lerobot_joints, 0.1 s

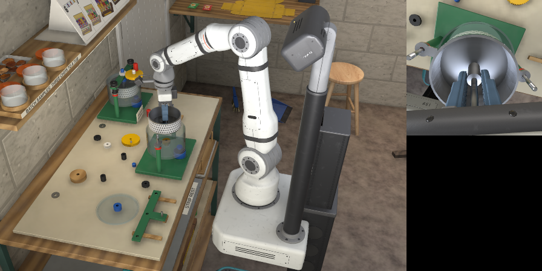R joints 21 5 119 0 55 -45, 434 -145 215, 1 0 -100, 39 -92 0, 19. Torso joints 530. Base. Camera -57 1167 1166, 20 -77 -60, -96 -26 1
{"j1.pos": 21.3, "j2.pos": 5.0, "j3.pos": 119.2, "j4.pos": 0.2, "j5.pos": 55.3, "j6.pos": -44.6, "grip.pos": 17, "t1.pos": 530.5, "forward.pos": 0.0, "left.pos": 0.0, "turn_left.pos": 0.0}

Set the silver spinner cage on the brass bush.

{"j1.pos": 21.5, "j2.pos": 7.6, "j3.pos": 122.0, "j4.pos": 0.0, "j5.pos": 50.1, "j6.pos": -44.8, "grip.pos": 8, "t1.pos": 530.6, "forward.pos": -0.1, "left.pos": 0.0, "turn_left.pos": 0.0}
